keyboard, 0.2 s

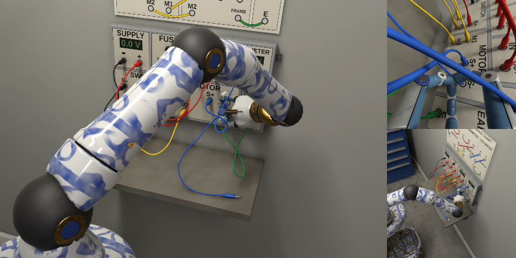R 111 458 972, -51 40 76, 38 -69 62, 1, tips 0 -1 133, 12 5 133, -9 6 132. Base. Camera 1456, 2 47 88, 100 -5 0

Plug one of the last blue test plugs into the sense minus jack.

> x1
